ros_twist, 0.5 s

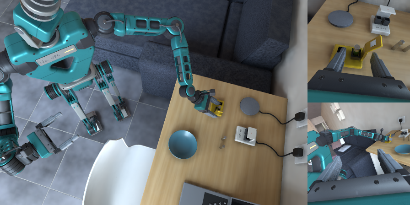R 371 -75 311, -22 97 -7, 96 20 -20, 94. L 535 565 45, 59 57 -57, 70 -71 0, 64. Camera 685 121 1047, -31 17 -93, 47 88 0

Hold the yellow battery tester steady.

right_twist: {linear: {x: 0.000, y: 0.000, z: 0.000}, angular: {x: 0.00, y: 0.00, z: 0.00}}
right_gripper: {position: 0.094}
left_twist: {linear: {x: 0.009, y: 0.009, z: -0.006}, angular: {x: -0.01, y: 0.00, z: 0.00}}
left_gripper: {position: 0.024}
